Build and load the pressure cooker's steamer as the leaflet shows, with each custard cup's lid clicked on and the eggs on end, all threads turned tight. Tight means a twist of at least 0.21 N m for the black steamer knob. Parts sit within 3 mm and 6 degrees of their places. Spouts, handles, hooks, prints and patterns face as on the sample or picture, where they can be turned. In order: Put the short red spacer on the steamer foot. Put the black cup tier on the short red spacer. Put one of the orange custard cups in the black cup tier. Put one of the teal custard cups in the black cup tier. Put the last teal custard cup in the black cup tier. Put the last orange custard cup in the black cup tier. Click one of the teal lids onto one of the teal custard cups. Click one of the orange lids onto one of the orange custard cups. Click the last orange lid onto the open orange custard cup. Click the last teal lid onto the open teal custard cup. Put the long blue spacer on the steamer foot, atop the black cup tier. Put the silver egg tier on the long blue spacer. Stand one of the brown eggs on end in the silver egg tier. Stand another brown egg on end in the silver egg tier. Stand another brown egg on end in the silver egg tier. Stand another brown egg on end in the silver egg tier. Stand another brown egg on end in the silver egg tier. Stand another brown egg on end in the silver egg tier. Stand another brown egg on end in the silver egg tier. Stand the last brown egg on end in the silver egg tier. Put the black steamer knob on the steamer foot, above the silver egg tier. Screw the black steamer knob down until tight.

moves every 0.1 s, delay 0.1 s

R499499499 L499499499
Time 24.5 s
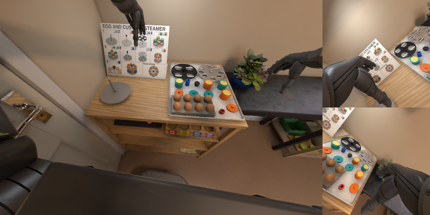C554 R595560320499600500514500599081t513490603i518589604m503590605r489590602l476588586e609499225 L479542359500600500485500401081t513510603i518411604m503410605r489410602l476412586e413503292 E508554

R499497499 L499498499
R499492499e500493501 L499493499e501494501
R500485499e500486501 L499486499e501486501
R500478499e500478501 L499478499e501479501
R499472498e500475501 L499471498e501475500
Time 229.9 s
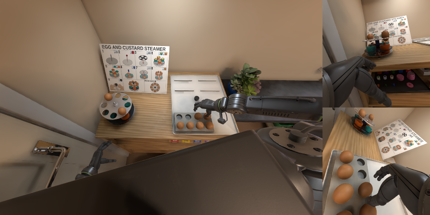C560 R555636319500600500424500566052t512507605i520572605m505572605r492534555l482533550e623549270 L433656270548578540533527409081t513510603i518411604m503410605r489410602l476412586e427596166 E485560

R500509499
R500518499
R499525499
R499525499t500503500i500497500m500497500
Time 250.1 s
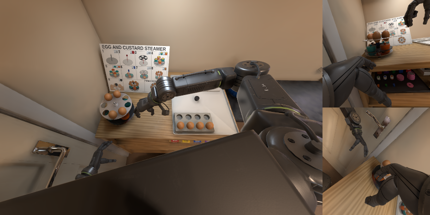C560 R485623308499600501401500486052t513507605i520572605m505572605r492534556l482533550e584567316 L433656270548578540533527409081t513510603i518411604m503410605r489410602l476412586e427595166 E485560

R564515493499484499500
R564514493500485499500
R563514493499485499500
R558514494499486499500
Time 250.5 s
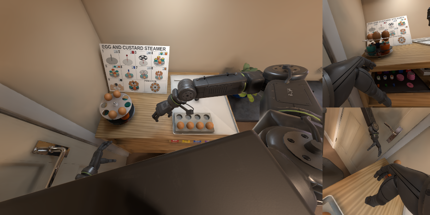C560 R507628306499600501405500468052t513507605i520572605m505572605r492534556l482533550e601564305 L433655270548578540533527409081t513510603i518411604m503410605r489410602l476412586e427595166 E485560

R552514494499487499500
R541514495500490499500
R530513496500492500500
R518511498
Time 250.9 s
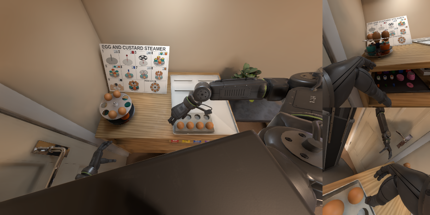C560 R524633305499600500411500454052t513507605i520572605m505572605r492534556l482533550e609562296 L433655270548578540533527409081t513510603i518411604m503410605r489410602l476412586e427595166 E485560

R510508499
R504505499500499499500
hold
hold
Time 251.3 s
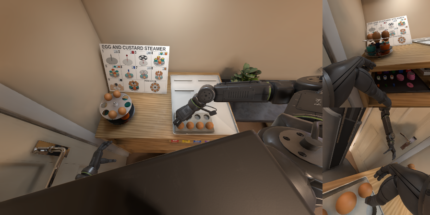C560 R527636304499600500412500452052t513507605i520572605m505572605r492534556l482533550e610562295 L433655270548578540533527409081t513510603i518411604m503410605r489410602l476412586e427595166 E485560

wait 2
R500500500
R500505500
R500514500
R500522500
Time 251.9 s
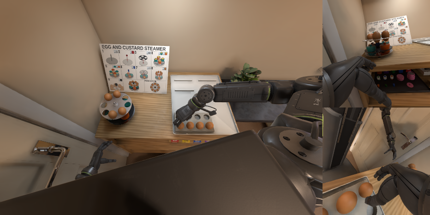C560 R527637305500600500413500451052t513507605i520572605m505572605r492534556l482533550e609563296 L433655270548578540533527409081t513510603i518411604m503410605r489410602l476412586e427595166 E485560

R500525500e493508506
R500523499t500504500i500495500m500495500e493507506
R500517499
R500510499t500504500i500495500m500495500
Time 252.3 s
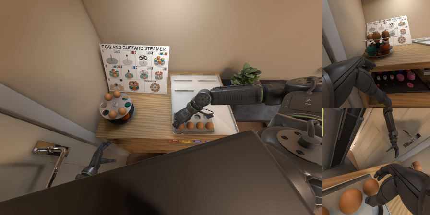C560 R527645305500600500413500451048t513508605i520569605m505569606r492534556l482533550e607566297 L433656270548578540533527409081t513510603i518411604m503410605r489410602l476412586e427596166 E485560

R500504499t500504500i500495500m500495500
Rt500504500i500495500m500495500
Rt500504500i499500500m500499500
Rt500504500i500501500
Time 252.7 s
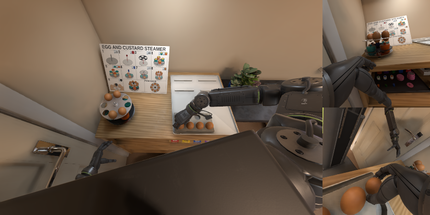C560 R527647305500600500413500452039t513514605i520565605m505565606r492534556l482533550e607566298 L433656270548578541533527409081t513510603i518411604m503410605r489410602l476412586e427596166 E485560

Rt500505500i500501500
Rt500505500
Rt500501500i500499500
Rt500504499i500496500m500496499r500500499l500500499
Rt500509498i499494499m500493498r500500497l500500498
R499500499t501512497i499493499m500492498l501500498
Ri499494499r500500497l501500498
R499500500t501512498l501500498
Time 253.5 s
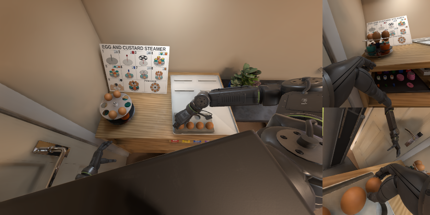C560 R527647304500600500413500452035t513517604i520564605m505564605r492534553l482533548e607566298 L433656270548578540533527409081t513510603i518411604m503410605r489410602l476412586e427596166 E485560

Rr500500498
Rt500512498r500500498l500500498
hold
R499498500r500500498l500500498
R499490499
R498480500
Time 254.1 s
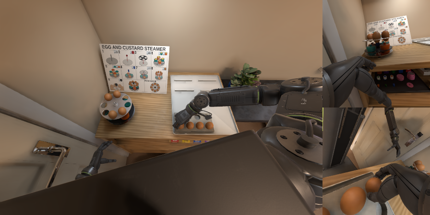C560 R527647305500600500413500451035t513517605i520564605m505564605r492533550l482533545e607566298 L433656270548578540533527409081t513510603i518411604m503410605r489410602l476412586e427596166 E485560

R493467504500502500500r500501498l500501499
R484458510500503500500
R472458518500506500500
R461463525500508500500
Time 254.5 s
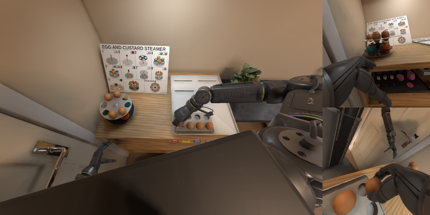C560 R524635307500600501411500454035t513517604i520564605m505564605r492534548l482534544e607563299 L433656270548578541533527409081t513510603i518411604m503410605r489410602l476412586e427596166 E485560

R451471528500510500500e469496533
R446476527500511500500
R443481524500512500500
R441483520500512501500
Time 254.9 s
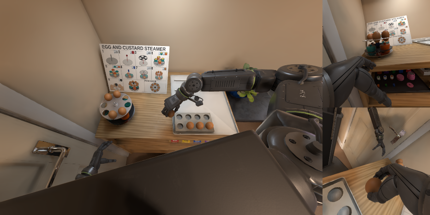C560 R507625316501600500407501464035t513517604i520564605m505564605r492534548l482534544e595562310 L433656270548578540533527409081t513510603i518411604m503410605r489410602l476412586e427596166 E485560

R439485516501512501500
R438486513501513501500
R437488510501513501500e448499524
R436489508501513501500e445498521
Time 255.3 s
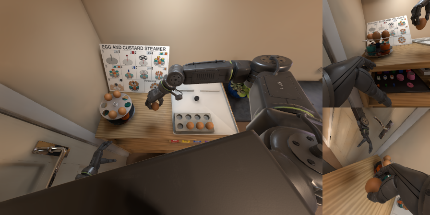C560 R483620323501600500402500481035t513517604i520564605m505564605r492534548l482534544e578562320 L433656270548578540533527409081t513510603i518411604m503410605r489410602l476412586e427596166 E485560

R436490506501513501500e442496518
R436490505501513501500
R436491505501514501500
R436491505501514501500
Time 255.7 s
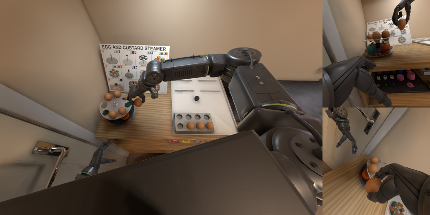C560 R464617325501600500400501494035t513517604i520564605m505564605r492534548l482534544e557561326 L433655270548578540533527409081t513510603i518411604m503410605r489410602l476412586e427595165 E485560

R436491505501513501500
R436491505501513501500
R436491505501513501500e437496492
R437493504501513501500
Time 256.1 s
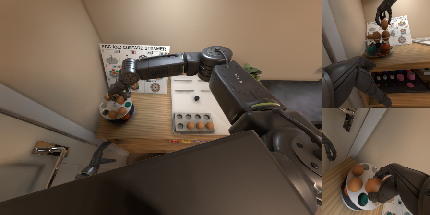C560 R441613327501600500401501510035t513517604i520564605m505564605r492534548l482534544e536561325 L433655270548578540533527409081t513510603i518411604m503410605r489410602l476412586e427595165 E485560

R442498504501512501500
R450503503501511501500
R464510503501508501500
R477515502501506501500
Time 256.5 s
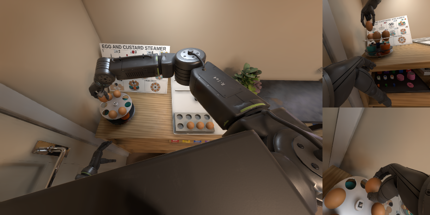C560 R421613329501600499403501524035t513517604i520564605m505564605r492534548l482534544e517561319 L433655270548578540533527409081t513510603i518411604m503410605r489410602l476412586e428595165 E485560

R489515501
R496512501
R500507500
hold
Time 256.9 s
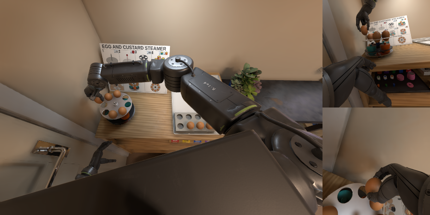C560 R417618329500600500404500528035t513517604i520564605m505564605r492534548l482534544e513564316 L433655270548578540533527409081t513510603i518411604m503410605r489410602l476412586e427595165 E485560

hold
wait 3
R502498499
R503498499
hold
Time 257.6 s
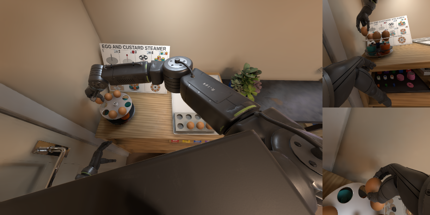C560 R417618329500600500404500528035t513517604i520564605m505564605r492534548l482534544e514564317 L433655270548578540533527409081t513510603i518411604m503410605r489410602l476412586e427595165 E485560

hold
hold
R501506499
R501513499
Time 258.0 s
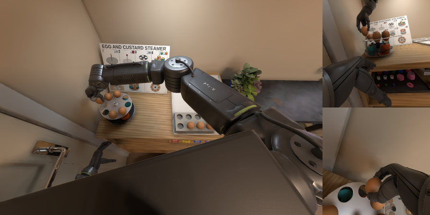C560 R417618329500600500404500528035t513517604i520564605m505564605r492534548l482534544e514564317 L433655270548578540533527409081t513510603i518411604m503410605r489410602l476412586e427595165 E485560

R502519499
R502520499e499517494
R502519499e499519493
R502516499e499518493
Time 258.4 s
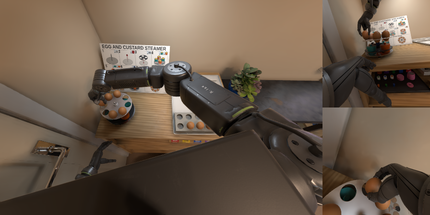C560 R417627329500600500404500528035t513517604i520564605m505564605r492534548l482534544e513569315 L433656270548578540533527409081t513510603i518411604m503410605r489410602l476412586e428595166 E485560

R502512499
R501507500t501509498i500496499m500495499r500501500l500501499
R501503499t500503500i500499500m500498500l500501500
Rt500499500i500501500m500501500r500499500l500499500
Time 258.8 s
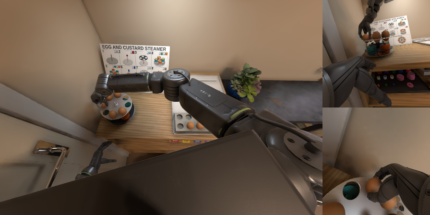C560 R417629329500600500404500528035t513517604i520565605m505565605r492535548l482535543e513573314 L433656270548578540533527409081t513510603i518411604m503410605r489410602l476412586e428595166 E485560

Rt500499500i500502500m500501500r500499500l500499500
Rt500498500i500502500m500502500
Rt500498500i500503500m500502500
Rt500493500i500505500m500506500r500500501l500500501
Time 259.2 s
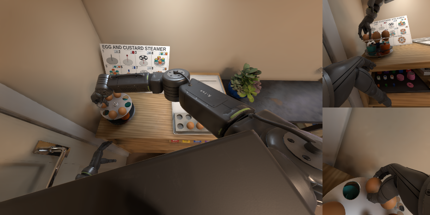C560 R417630329500600500404500528041t513514605i520568605m505567605r492534548l482534543e513573314 L433656270548578540533527409081t513510603i518411604m503410605r489410602l476412586e428595166 E485560

Rt500493500m500505500r500500503l500500503
Rm500503500r500499503
Rr500500505l501499504
Rl501499503
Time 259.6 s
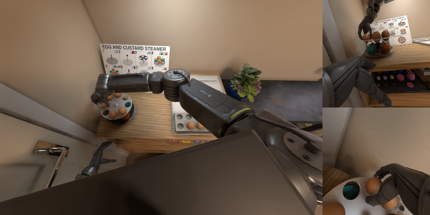C560 R417629329500600500404500528051t512508605i520571605m505571605r492533552l482534547e513573314 L433656270548578540533527409081t513510603i518411604m503410605r489410602l476412586e428595166 E485560

Rl501499503
R501498499r500500502
R501489499
R502478499t500499500i500501500m500501500l500500501
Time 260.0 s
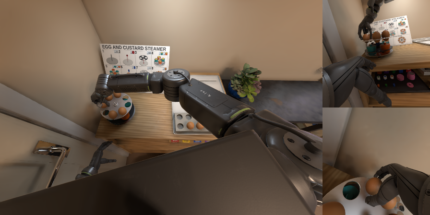C560 R417629329500600500404500528051t513507605i520571605m505571605r492533555l482533549e513572314 L433656270548578540533527409081t513510603i518411604m503410605r489410602l476412586e428595166 E485560

R505462499
R512454499500501500500
R530463498500502500500
R549480496500504500500e549490522
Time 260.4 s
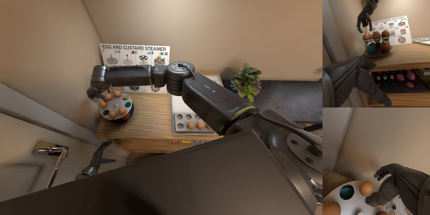C560 R421615329500600501404500529053t513507605i520572605m505572605r492533555l482533550e519567318 L434656270548578541533527409081t513510603i518411604m503410605r489410602l476412586e428596166 E485560

R563496495500505500500
R569503495499505500500
R570505495499505500500
R569506494499506499500
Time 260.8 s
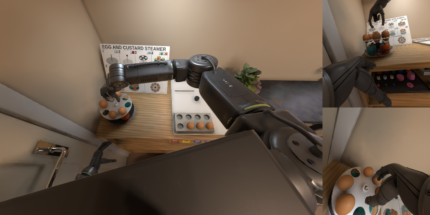C560 R446615327499600501406499535053t513507605i520572605m505572605r492533555l482533550e540567324 L433656270548578540533527409081t513510603i518411604m503410605r489410602l476412586e427595166 E485560

R569506494499506499500e564502500
R569506494499506499500e564499496
R570506494499505499500
R570507494499505499500
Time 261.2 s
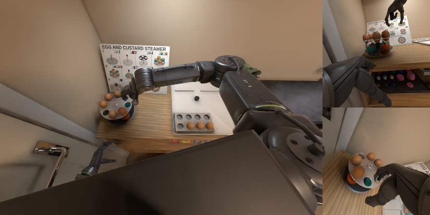C560 R466617326499600501409499541053t513507605i520572605m505572605r492533555l482533550e563567323 L433656270548578540533527409081t513510603i518411604m503410605r489410602l476412586e427596166 E485560

R569507494499505499500
R569507494500505499500
R569506494500506499500
R569506494499506499500e562488465
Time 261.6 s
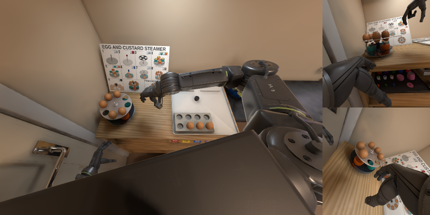C560 R493619324499600501412499548053t513507605i520572605m505572605r492533555l482533550e586567315 L433656270548578540533527409081t513510603i518411604m503410605r489410602l476412586e427596166 E485560

R568506494499506499500e560485460
R568507493499505499500e557484454
R568508491500505499500e554483448
R568509490500505500500e550479443
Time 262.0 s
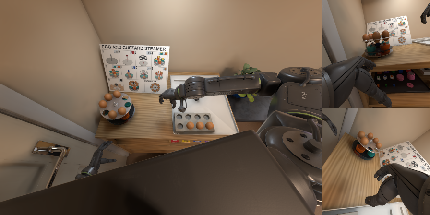C560 R516621322500600501415500553053t513507605i520572605m505572605r492533555l482533550e606561300 L433656270548578540533527409081t513510603i518411604m503410605r489410602l476412586e427595166 E485560

R567509488500505500500
R566509486499506499500
R565511483499506499500
R563512480499505499500
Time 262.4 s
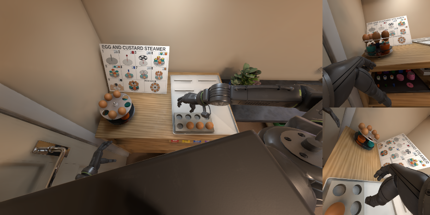C560 R539625317500600500419500559053t513507605i520572605m505572605r492533555l482533550e620553278 L433656270548578540533527409081t513510603i518411604m503410605r489410602l476412586e427595166 E485560

R562514477500505500500
R559515475500505500500
R555515475500505499500
R549515476499504499500
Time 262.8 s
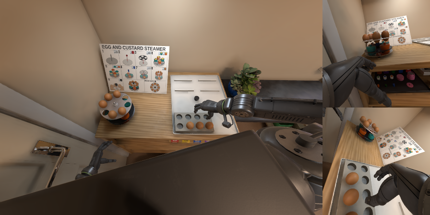C560 R558630310499600501422499563053t513507605i520572605m505572605r492533555l482533550e625543259 L433656270548578541533527409081t513510603i518411604m503410605r489410602l476412586e427596166 E485560

R538514481499503499500
R527514486
R515512492
R507510497
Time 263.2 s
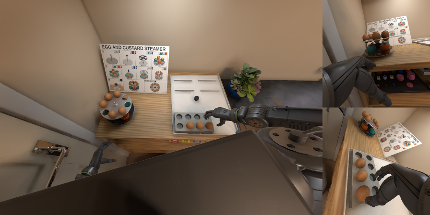C560 R569634304500600500424500565053t513507605i520572605m505572605r492533555l482533550e625538254 L433656270548578541533527409081t513510603i518411604m503410605r489410602l476412586e427595166 E485560

R501506500
hold
hold
hold
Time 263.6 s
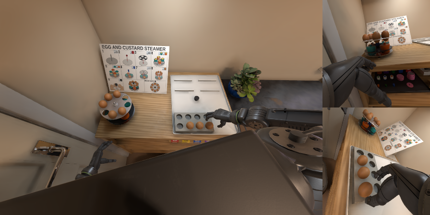C560 R569636304500600500424500565053t513507605i520572605m505572605r492533555l482533550e625539255 L433656270548578541533527409081t513510603i518411604m503410605r489410602l476412586e427595166 E485560

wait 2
R499500500
R498500500500501500500
hold
R498500500
hold
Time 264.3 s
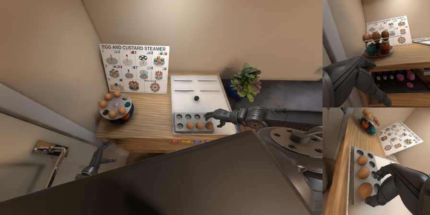C560 R569636304500600500425500566053t513507605i520572605m505572605r492533555l482533550e625540254 L433656270548578541533527409081t513510603i518411604m503410605r489410602l476412586e427595166 E485560

hold
hold
R500509500
R500518499
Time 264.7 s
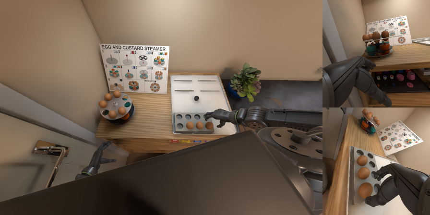C560 R569637304500600500425500566053t513507605i520572605m505572605r492533555l482533550e625541254 L433656270548578541533527409081t513510603i518411604m503410605r489410602l476412586e427595166 E485560

R500525499
R500525500t500502500i500497500m500497500
R499520500t500504500i500494500m500495500
R499513500t500504500m500495500
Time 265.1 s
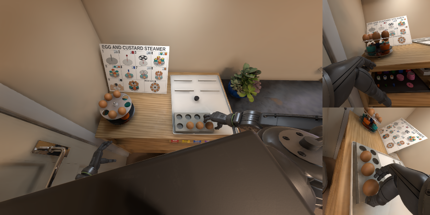C560 R569645304500600500425500566048t513508605i520569605m505570605r492533555l482533550e625547256 L433655270548578541533527409081t513510603i518411604m503410605r489410602l476412586e427595166 E485560

Rt500504500i500495500m500495500
R499502499t500504500i500495500m500495500
Rt500504500i500495500m500495500
Rt500504500i500501500m500498500
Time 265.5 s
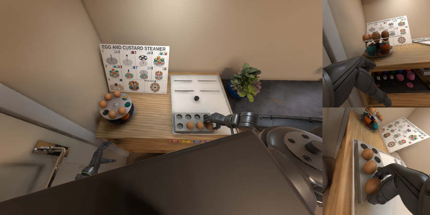C560 R569647304500600500425500566038t513513605i520564605m505564606r492533555l482533550e625549257 L433656270548578541533527409081t513510603i518411604m503410605r489410602l476412586e427595166 E485560

Rt500504500m500500499
Rt500505500
R500500500t500503499i499497500m500497499
R500498500t500506499i499495500m500493499r499501499l500501498
R499490500t501510498i499493499m500491498r500500497l500500498
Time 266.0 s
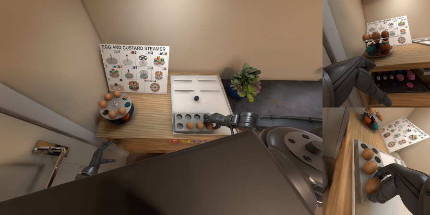C560 R569647304500600500425500566036t513516604i520564605m505564605r492534555l482533550e625549257 L433656270548578541533527409081t513510603i518411604m503410605r489410602l476412586e427595166 E485560

R499478500l501500498
R494463503500498500500t500512498i500494499m500493499r500500498l501500498
R487452508500497500500r500500498l501500498e498471495
R472452517500494500500r500500498l500500498e498483505
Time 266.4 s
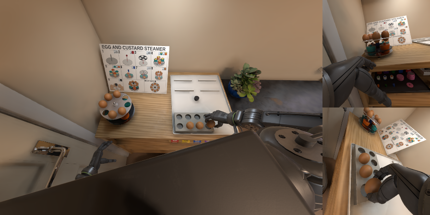C560 R567636305500600500424500565035t513516605i520563605m505563605r492534552l483533547e625541255 L433656270548578541533527410081t513510603i518411604m503410605r489410602l476412586e427596166 E485560

R460459524500492500500
R449471529500489500500r500500498l500500498
R444480531500488500500
R440487528501487501500
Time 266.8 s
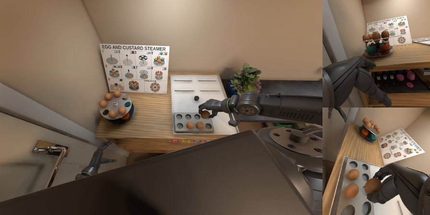C560 R552624314501600499417501555035t513515605i520563605m505563605r492533550l482533545e624545265 L433655270548578541533527409081t513510603i518411604m503410605r489410602l476412586e427595166 E485560

R437490524501487501500r500501498l500501499
R435491519501487500500
R433491515501486500500
R433492512501486500500
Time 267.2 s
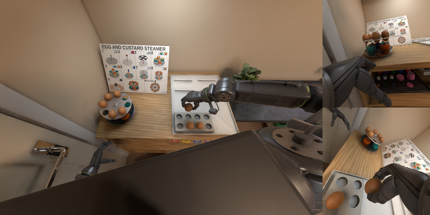C560 R530621322501600500409501541035t512515605i520563605m505563605r492534548l482534544e617557285 L433655270548578540533527409081t513510603i518411604m503410605r489410602l476412586e426595166 E485560

R433493510500486501500r499501499l500501499e457526556
R433494508500486501500e452522553
R433494507500486501500e447517550
R432494506501486500500
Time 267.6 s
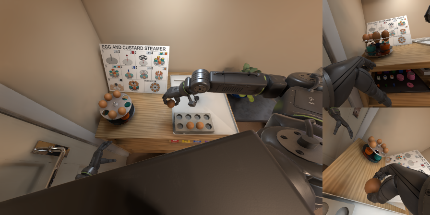C560 R506619325500600499403500525035t512515605i520563605m505563605r491535547l482535543e601566304 L433655270548578540533527409081t513510603i518411604m503410605r489410602l476412586e427595166 E485560

R432494506501486500500
R433495506501486500500
R433495505500486501500
R433494506501486501500
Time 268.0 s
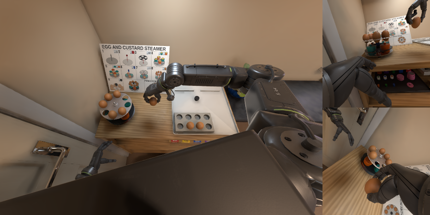C560 R482618328501600500400501508035t512515605i520563605m505563605r491535547l482535543e579570318 L433656270548578540533527409081t513510603i518411604m503410605r489410602l476412586e427595166 E485560

R434494506501486501500
R438495505501487501500
R444497505500488501500t502513497r500501500
R455500504500491501500e452500504
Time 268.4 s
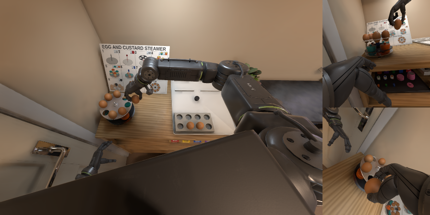C560 R460616330501600500400501491034t513516604i520563605m505563605r491535547l482535543e556571323 L433656270548578540533527409081t513510603i518411604m503410605r489410602l476412586e427595166 E485560

R467503503501493501500e463498502
R480505502501496501500e477500500
R490506501
R497505501t500512498
